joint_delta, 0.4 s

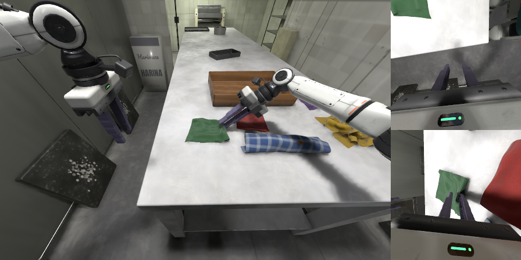R joints 81 38 -82 65 121 -72 19, 581 -128 43, 0 66 -75, 1 -75 -66, 20. L joints 113 49 -97 107 107 -95 -32, 428 220 139, 0 0 -100, -100 0 0, 40. Torso joints 396. Base. Head 0 45. Camera 152 0 428, 71 0 -71, 0 -100 0

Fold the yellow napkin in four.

R540510505495490449520500 B500500500 E499500
